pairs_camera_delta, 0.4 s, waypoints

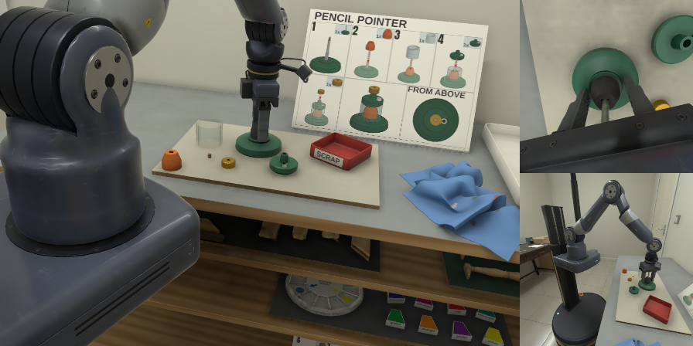R -1 -92 1015, -6 88 47, 19 47 -86, 52. Base. Camera 451, 5 -88 -47

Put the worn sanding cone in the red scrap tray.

position x=+0 y=-1 z=+0 rotation rx=-0.1 ry=+0.0 rz=+0.0 grip=-42 | base forward=+0 left=+0 turn_left=+0.0
